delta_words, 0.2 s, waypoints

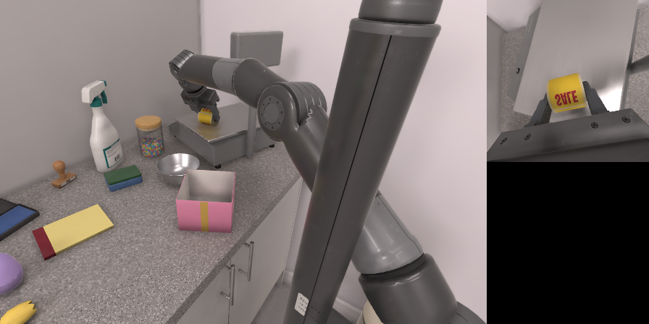R -104 366 896, 23 84 49, 91 0 -42, 56. Camera 1414, 2 52 85, 100 -5 0

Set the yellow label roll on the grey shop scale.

R down 1 tipaway 0 open 16
